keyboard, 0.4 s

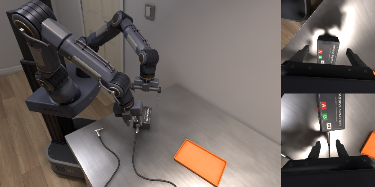R 2 539 509, 27 96 10, 96 -26 -12, 44. L 50 526 646, -1 99 -14, 99 0 -12, 110. Camera 616, 3 60 80, 100 -6 0

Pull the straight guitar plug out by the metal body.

R> d7 f22 w5 q1 x4 L> a1 f34 s4 q1 x6
